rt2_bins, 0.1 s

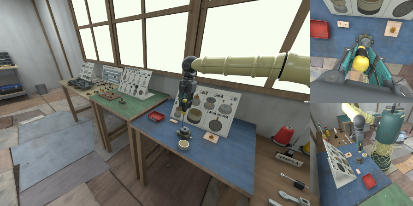R 766 -149 223, 0 0 -100, -73 -68 0, 31. Base. Camera 141 4 551, 89 4 -46, 5 -100 0

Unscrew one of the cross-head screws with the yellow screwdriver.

0 128 129 128 128 128 168 205 128 128 128
